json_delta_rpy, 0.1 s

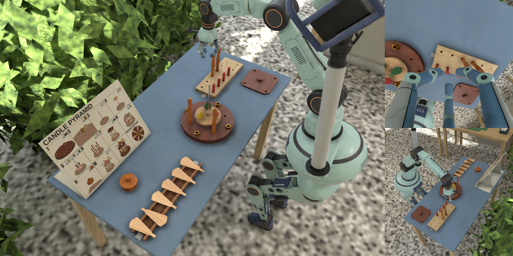R 562 -85 214, 1 0 -100, -20 -98 -1, 31, tips 0 -23 147, 21 12 147, -20 12 147. Base. Camera -79 1065 1186, 34 -55 -76, -84 -54 1

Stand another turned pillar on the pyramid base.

{"arm": {"position": {"x": 0.0, "y": -19.8, "z": -4.7}, "rotation": {"roll": -0.1, "pitch": 0.1, "yaw": -1.0}}}
